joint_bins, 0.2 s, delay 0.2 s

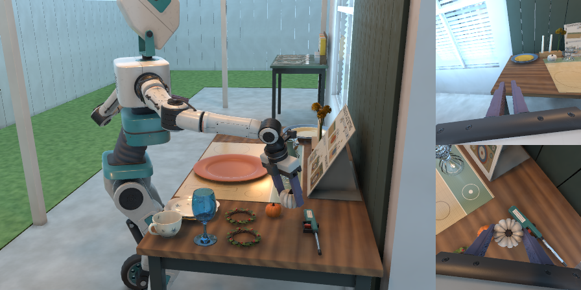R joints 15 85 -19 59 -76 71 -52, 415 -682 83, 34 11 -93, 32 -95 0, 69. L joints -42 18 66 122 -73 60 -57, 326 482 180, 94 -22 -27, -23 -97 0, 16. Torso joints 332. Base. Camera -148 -1844 679, 26 92 -31, 96 -28 -3

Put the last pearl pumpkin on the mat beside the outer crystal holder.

151 110 121 135 110 144 120 128 128 128 128 128 128 128 128 31 128 128 128 128
